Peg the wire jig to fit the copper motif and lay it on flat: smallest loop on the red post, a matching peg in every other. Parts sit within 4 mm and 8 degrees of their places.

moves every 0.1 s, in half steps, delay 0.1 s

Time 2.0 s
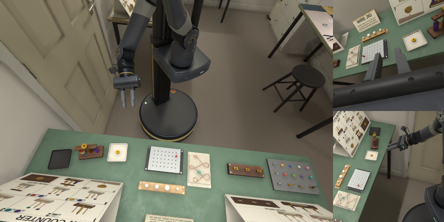C558 R469652344511553416402521500028e496547420

R531542406509480506500
R532542404509482508500
R532540404507484507500
R530540404506486509500
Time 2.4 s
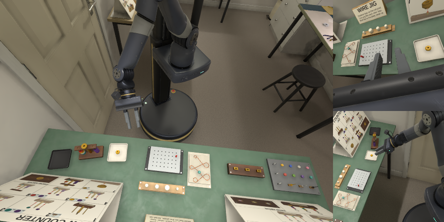C558 R475662324521560423402517487028e494554405

R530540404506488511500
R529538406504490511500
R527538405500490510500
R528540403500492510500
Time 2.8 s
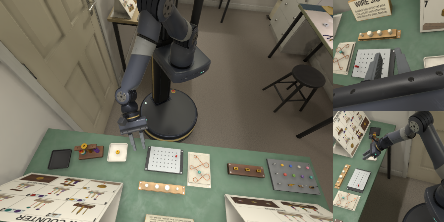C558 R482671302524564427403511478028e496564390

R525538407500494512500
R524534411498496512500
R520528424496498509500
R517522440495498507500
